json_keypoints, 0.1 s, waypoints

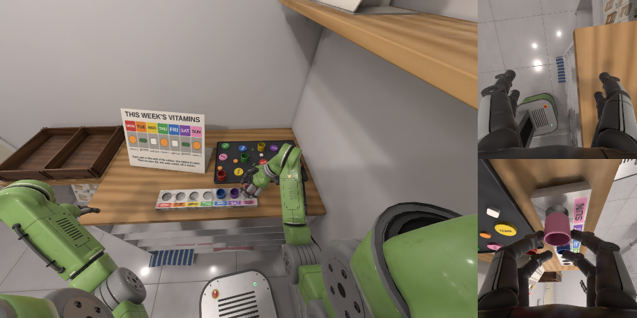R 455 -113 84, 15 51 -85, -96 28 0, 37, tips 18 -26 147, 18 27 147, -18 16 144, -18 -16 144. L 383 503 113, 8 27 -96, 96 -29 0, 126, tips 18 74 147, 18 -74 147, -18 -74 147, -18 74 147. Base. Camera 108 -14 692, 64 -12 -76, -19 -98 0
{"right": {"points": [437.1, -174.2, 185.7, 482.6, -120.7, 84.3, 427.8, -104.6, 84.3], "thumb": [18.3, -26.0, 146.7], "index": [18.4, 27.1, 146.7], "middle": [-18.4, 15.7, 144.1], "ring": [-18.4, -16.4, 144.0]}, "left": {"points": [373.4, 471.1, 228.3, 453.0, 482.1, 113.0, 313.0, 524.0, 113.0], "thumb": [18.4, 74.0, 146.6], "index": [18.4, -74.1, 146.5], "middle": [-18.4, -74.1, 146.5], "ring": [-18.4, 74.1, 146.5]}, "base": [0.0, 0.0, 0.000]}

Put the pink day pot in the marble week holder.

{"right": {"points": [436.9, -174.1, 155.7, 475.3, -118.6, 54.3, 435.1, -106.8, 54.3], "thumb": [18.3, -20.5, 145.7], "index": [18.4, 18.7, 144.8], "middle": [-18.4, 18.6, 145.5], "ring": [-18.4, -18.5, 145.1]}, "left": {"points": [373.4, 471.0, 228.5, 453.2, 480.4, 113.3, 313.9, 524.4, 113.0]}, "base": [0.1, 0.0, 0.000]}
